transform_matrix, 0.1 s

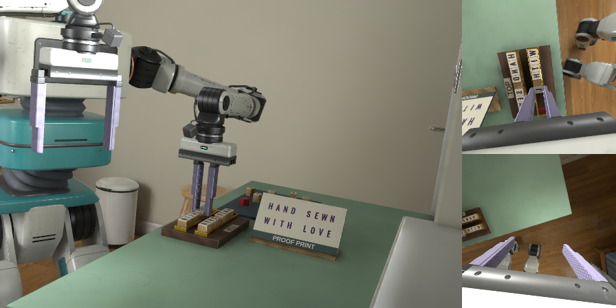R 417 -141 227, 0 0 -100, 0 -100 0, 128. L 354 235 47, 0 0 -100, -90 -43 0, 21. Base. Camera 1331 -632 418, -71 68 -17, 68 73 11
right matrix: 1.000 -0.001 -0.001 0.417 -0.001 -1.000 0.000 -0.141 -0.001 0.000 -1.000 0.227; gripper: 0.128
left matrix: 0.427 -0.904 0.001 0.354 -0.904 -0.427 0.002 0.235 -0.002 -0.002 -1.000 0.047; gripper: 0.021
base: 0.000 0.000 0.000

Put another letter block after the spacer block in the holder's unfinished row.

left matrix: 0.426 -0.905 0.000 0.354 -0.905 -0.426 0.000 0.235 0.000 -0.001 -1.000 0.046; gripper: 0.036
